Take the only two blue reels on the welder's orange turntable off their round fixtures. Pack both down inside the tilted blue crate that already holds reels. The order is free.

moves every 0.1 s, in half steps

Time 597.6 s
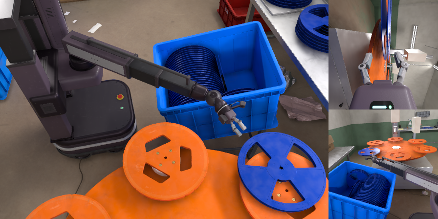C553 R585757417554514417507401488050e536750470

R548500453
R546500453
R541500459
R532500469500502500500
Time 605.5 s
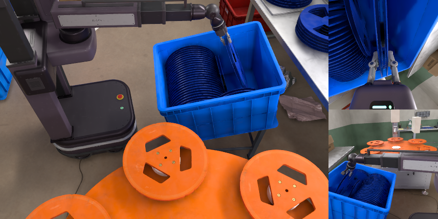C553 R585746549547588491588453504017e535703553

R534522481507492529500
R527516479507492523500
R519510481506494519500
R514506485504496513500
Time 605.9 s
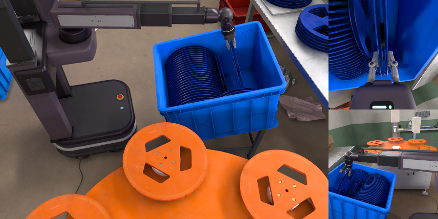C553 R590750545531595499595470507017e549703546

R508502491504498505500
hold
R498498501
R498498501500500500500
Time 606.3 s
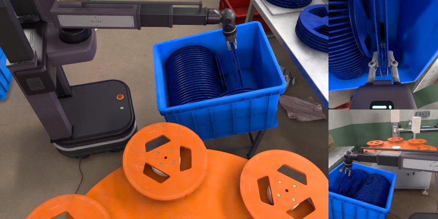C553 R591750544529596500595471507017e552703544

R500498500
R500500500
R500508500e500510500
R500522500e500524500
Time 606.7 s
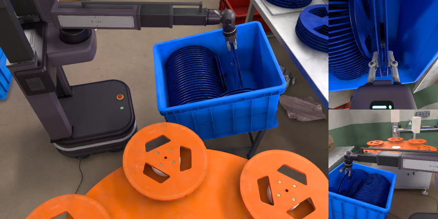C553 R591751544529596500595471507017e552704544

R500538500e502536499
R500550500e504544499
R500556500e504544501
R500556500e504544499
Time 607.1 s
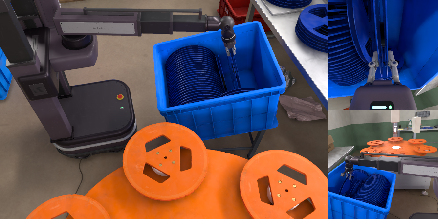C553 R591761544528596500596472507017e552713544

R500552500e502542499
R500552500e500544500
R500552500e500544500
R500546500e498542501
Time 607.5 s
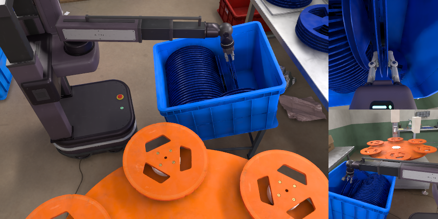C553 R591771544528596500596472507017e552723544

R500536500e496538499
hold
hold
hold
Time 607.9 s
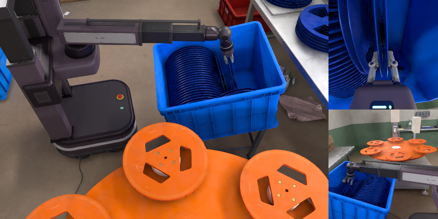C553 R591774544529596500595471507017e552728544

hold
hold
R498502501
R498504501
R500506500
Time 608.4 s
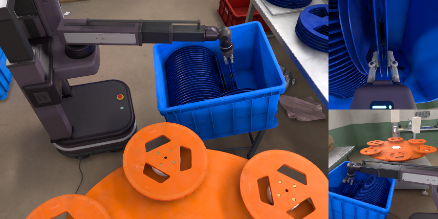C553 R591775544529596500595471507017e552728544

R500506500
R500506500
R500506500
R500508500
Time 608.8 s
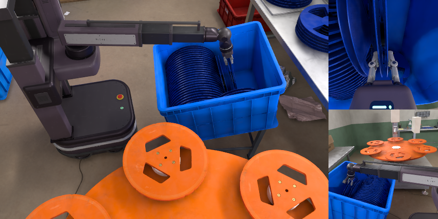C553 R591777544529596500595471507017e552730544

R500508500
R500510500e499510498
R500510500e500510500
R500508500e500510500
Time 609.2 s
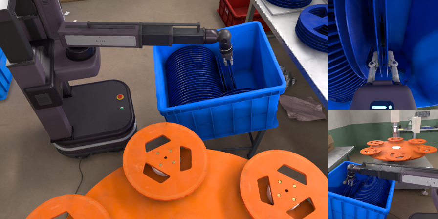C553 R591779544529596500595471507017e552732544

R500508500e500510500
R502498499e500498500
hold
hold
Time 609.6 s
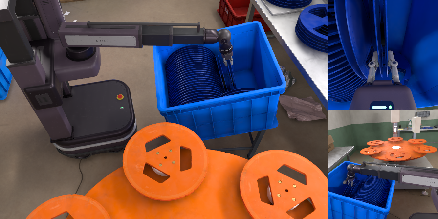C553 R591779544529596500596471507017e552732544

hold
hold
R498500501500500500514
hold
R500500500
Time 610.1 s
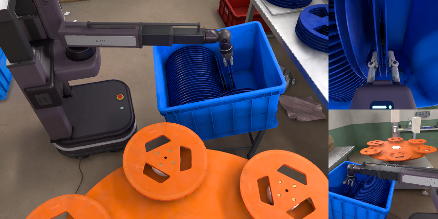C553 R591779544529596500596471507024e552732544

hold
hold
hold
hold
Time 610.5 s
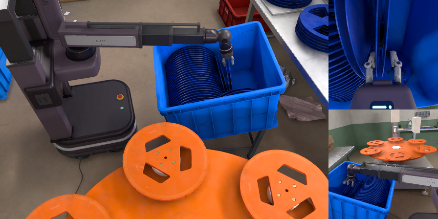C553 R591779544529596500596471507031e552732544

hold
R500496500
R500486500e500488500
R500474500e500474500
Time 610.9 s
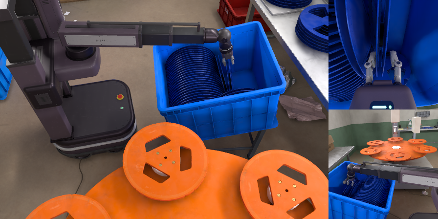C553 R591777544529596500595471507031e552731544

R500460500e498464501
R500448500e496458499
R500442500e494456500
R500442500e496456499
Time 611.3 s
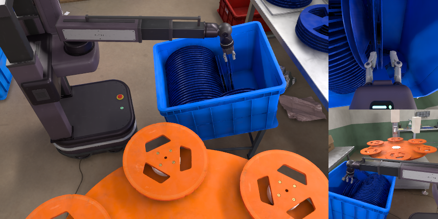C553 R591768544530595500595470507031e551721544

R500446500e498456501
R500444500e500456500
R500444500e500456500
R500444500e498458501
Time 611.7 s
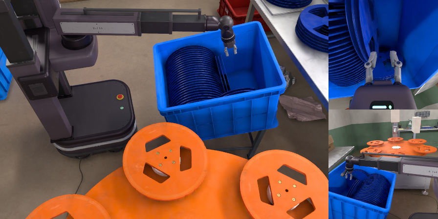C553 R591758544530595500595470507031e551711544

R500446500e500456500
R500446500e500456500
R500452500e502458499
R500466500e504464501
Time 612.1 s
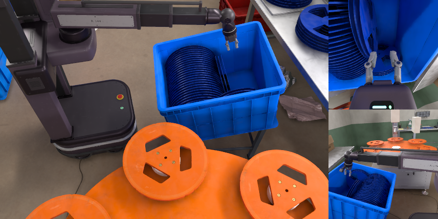C553 R591748544530596500595470507031e551701544

R500484500e504484501
hold
hold
hold
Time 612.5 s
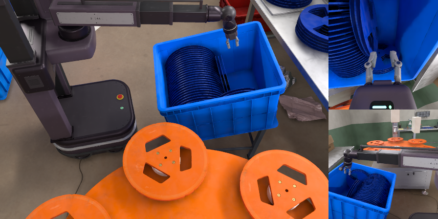C553 R591746544529596500596471507031e552699544

hold
hold
hold
hold
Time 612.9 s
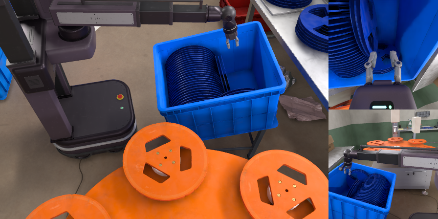C553 R591746544529596500595471507031e552699544

hold
hold
hold
hold
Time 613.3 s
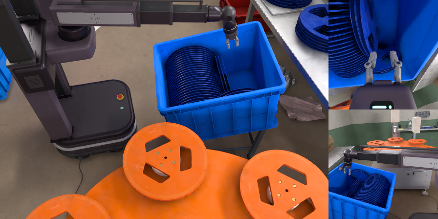C553 R591746544529596500595471507031e552699544

done
